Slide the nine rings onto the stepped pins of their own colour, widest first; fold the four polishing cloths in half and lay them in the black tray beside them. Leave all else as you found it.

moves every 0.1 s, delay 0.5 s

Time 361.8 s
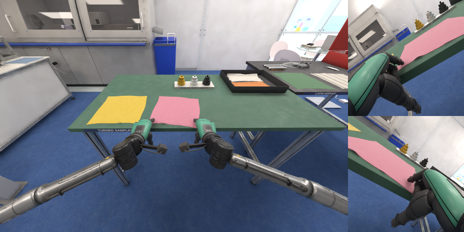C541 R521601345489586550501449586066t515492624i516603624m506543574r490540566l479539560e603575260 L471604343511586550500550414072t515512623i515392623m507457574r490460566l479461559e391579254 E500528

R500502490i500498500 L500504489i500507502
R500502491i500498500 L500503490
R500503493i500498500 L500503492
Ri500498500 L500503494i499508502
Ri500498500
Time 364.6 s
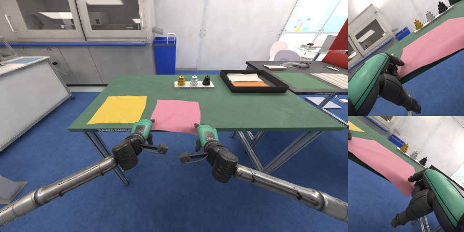C541 R521602337489586550501450586068t515492624i515605624m506543574r490540566l479539560e605575257 L472603343511586549500550413071t515512623i515395624m506456574r490460566l479461559e392579255 E500528

L500499500489500501500i501502501
Ri501497500 L500500499490500501500
L500503499493500500500i501502501
hold
L500504500497500500500i501505502
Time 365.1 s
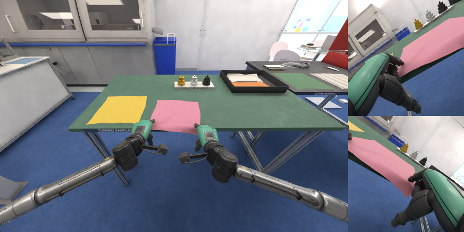C541 R521602337489586550501450586067t515492624i515605624m506543574r490540566l479539560e605575257 L472603343511588547500547412072t515512623i515394623m506456574r490460566l479461559e392578256 E500528

hold
L500504499i501506502
L500504497i501507502
Ri500497500 L500503495i501508503
Ri500497500 L500502492
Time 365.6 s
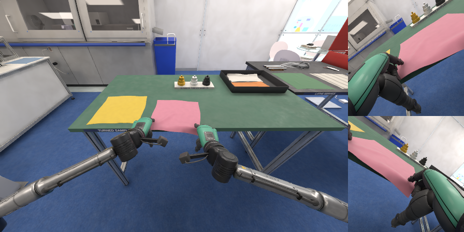C541 R521602337489586550501450586067t515492624i515605624m506543574r490540566l479539560e605575257 L472602343511592538500538408073t515512623i515392623m506456574r490460566l479461559e393577258 E500528

Ri500497500 L500502490i500511504
Ri500497500 L500502490i500512504
L500503490i499512504
L499503490i500512504
Ri500498500 L499503490i499513504
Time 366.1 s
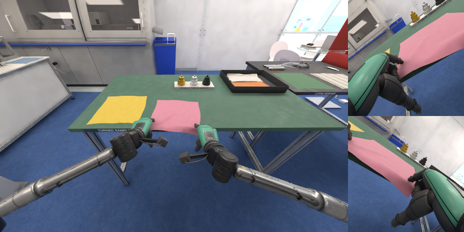C541 R521602337489586550501450586067t515492624i515605624m506543574r490540566l479539560e605575257 L471602341511592537500538407074t515512623i516390622m506456574r490460566l479461559e392577257 E500528

L499503491i499513504
L500503492i499513504
L500503494i500513504
Li500513504
hold
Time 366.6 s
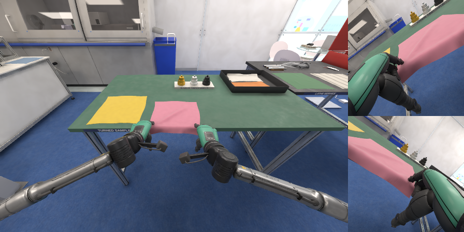C541 R521602337489586550501449586067t515492624i515605624m506543574r490540566l479539560e605575257 L471602337511592537500538407072t515512623i516393623m506456574r490460566l479461559e391577255 E500528

hold
R500492500t500505500i500499500 L500494498t500496501i500504501
R500484500 L500486497t500490501i500501500
R500486499502500499500t500505500 L500487498501500500500t500490501
R500494498505499500500t500504500 L499493498505500500500t500494500i500496499
R500499497508499500500i500498501 L499498497509501500500t501500500i500503501
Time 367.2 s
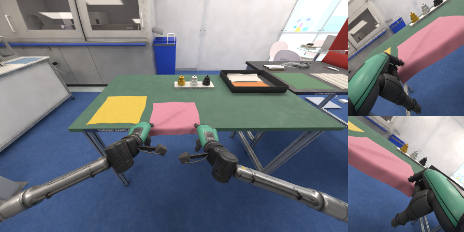C541 R521602337489586550501449586067t515492624i515605624m506543574r490540566l479539560e605575257 L471601335511592538500538407071t515512623i515395624m506456574r490460566l479461559e390577254 E500528

R500500497510499500500t500508501i500492502m500500498r500500498l500501498 L499500497512501500500t500496501i500512503m500500499r500500499
R500501498513499500500t500501500i500498500m500501500r500500501l500501500 L499503498514501499500t500498500i500506501m499500500r500499500
R500502499515499500500m500500501r500500501 L499505500517500499500i500505500
R500504500515499500500i500501498r500500501l501500501 L499506501518500499500i500502499r500500501
R500505500516499501500i500498499e498506493 L500506501518501499500t500498500i500502500e499505487
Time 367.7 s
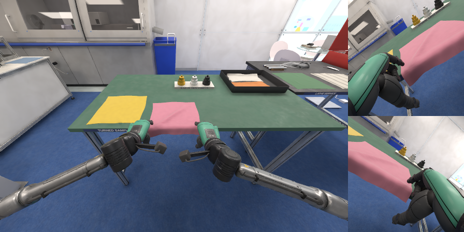C541 R521597337489584554500446584058t515498624i515600625m506543574r490540566l479539560e606575256 L471597334511591541500541409061t515501624i515395624m506456574r490460566l479461559e389576253 E500528

R499505501516499501500i500498500e497506495 L499506501518501499500t500490500i500509501m501500498r500500498l500500499
R499506501516499500500t500508500i500494501m500500499r500500499l500500499 L500507502518501499500t500501500i500501500m501500500r499500500l500500501
R500506501516499500500t499500500i500499500m500501500r499500500l500499500 L500507502518501500500t500503500r500500501
R500505501516499500500t500499500r500500501 L500507501518501500500r500500501l500500501
R500504501516499500500r500500501l500500501 L500506501518501499500
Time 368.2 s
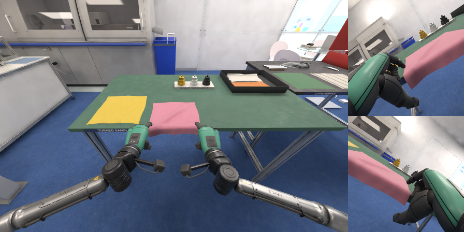C541 R521597337488565575499425566054t515500625i515595625m506543574r490540566l479539559e606578251 L471598335512573567499568427053t515499624i515406625m506456574r490460566l479461559e388579245 E500528

R500505501515499500500 L500506502518501499500
R500505502515499500500 L499507503518501499500
R499505502516498501500 L500506503518501499500
R500505502516498501500 L500506503518501499500
R500505502515499500500 L500506502518501500500
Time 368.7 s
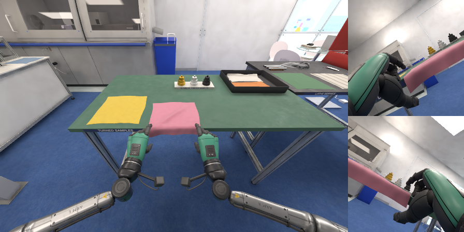C541 R521599338486543589499410544052t515501625i515593625m506544574r490540566l479539559e603582249 L471601336514550585499586450053t515499625i515407625m506456574r490460566l478461560e391584241 E500528

R499504502513499500500 L500505502516501500500
R499503501511499500500 L500504502512501499500
R500502501508500500500 L500503502508501499500
R500501501505500500500 L500502501505501500500
L500501500503500500500
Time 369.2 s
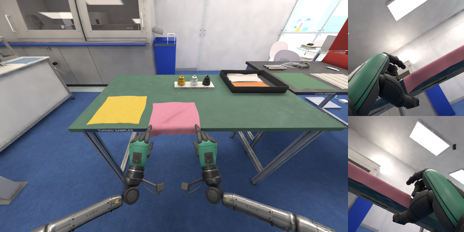C541 R521601340483516597499401516053t515501625i515593625m506544575r490540567l479539560e597587251 L471603338516519597500598481053t515500625i515407625m506456574r490460566l478461560e397589243 E500528

R500500500
hold
hold
hold
R502498505t500502500i500497500 L500498507t500498500i500503500
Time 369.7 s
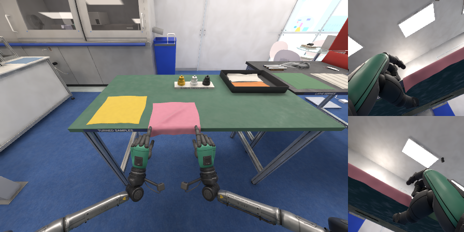C541 R521602340482500598499400500053t515501625i515593625m506544575r490540567l479539560e593589253 L471604339518501598500600499053t515500625i515407625m506456574r490460566l478461560e401591246 E500528

R503495511t500504500i500495500 L501496513t500496500i500505500
R502494513i500495500 L501494513i500505500
R501494511t500504500i500495500 L500493510t500496500i500505500
R500494506t500504500i500495500 L500492506t500496500i500505500
R500494501i500495500 L500492501i500505500
R500496497t500504500i500495500 L500494497t500496500i500505500
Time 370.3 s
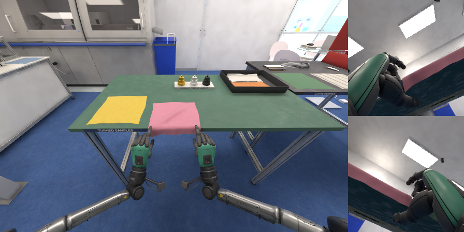C541 R521601343483501598499400500049t515503625i515590625m506544575r490540567l479539560e593588254 L471603342518501598500600499049t515497625i515411625m506456574r490460566l478461560e402591247 E500528

R500497494i500495500 L500496494i500505500
R500498493t500503500i500495500 L500498493t500497500i500505500
R500498493t500503500i500495500 L500498493t500497500i500505500
R500498494t500503500i500495500 L500497493t500497500i500505500
R500497495t500504500i500495500 L500495493t500496500i500505500
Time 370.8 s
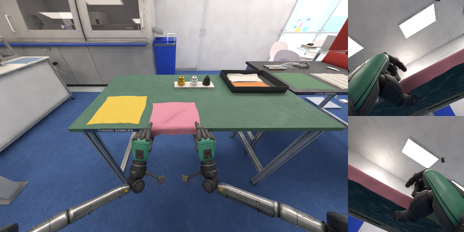C541 R521598345482501598499400501041t515507625i515583625m506544575r490540567l479539560e594587255 L471600344518501598500600499041t515493625i515417625m506456574r490460566l478461560e401591248 E500528

R500497496t500504500i500495500 L500494493t500496500i500505500
R500497497t500504500i500495500 L500495494t500496500i500505500
Rt500504500i500495500 L500496496t500496500i500505500
R500500499t500505500i500495500 L500497497t500495500i500505500
Rt500505500i500495500 L500499498t500495500i500505500
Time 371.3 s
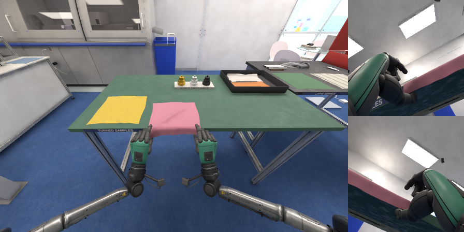C541 R521597342483501598499400501033t515512625i515575625m506544575r490540567l479539560e595587254 L471599340518501598500600499033t515488625i515425625m506456574r490460566l478461560e400590246 E500528

Rt500505500i500495500 Lt500495500i500505500
Rt500505500i500495500 Lt500495500i500505500
Rt500505500i500495500 L500500500t500495500i500505500
Rt500505500i500495500 Lt500494500i500505500
Rt499505500i500495500 Lt500494500i500506500
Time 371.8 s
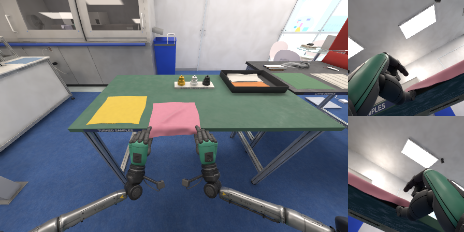C541 R521597341483501598499400501022t515519625i515567625m506544575r490540567l479539560e596587253 L471597338518501598500600499022t515481625i515433626m507456574r490460566l478461560e398589245 E500528

Rt500506500i501495500 Lt500494500i501506500
Rt500506500i501494500 Lt500494500i501506500
Rt500506500i501494500 Lt500494500i501506500
Rt500506500i501494500 Lt500494500i501506500
Rt500506500i501494500 Lt500494500i501506499
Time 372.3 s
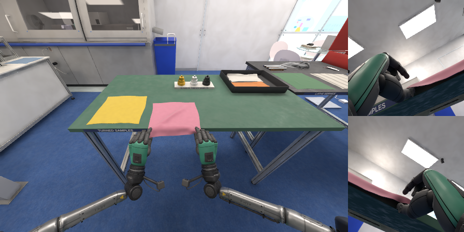C541 R521597341483501598499400501012t515525625i515561626m506544575r490540567l479539560e596587253 L471597338518501598500600499011t515474625i515440626m507456574r490460566l478461560e398589245 E500528

Rt500506500i501494499 Lt500494499i501506498
Rt500506499i501494498 Lt499494500i500504499
Rt500506500i500496499 Lt499493500
Rt500507500 Lt500494498i501506498
Rt500505500 Lt501487495i502513495m500500498r500500498l501499498
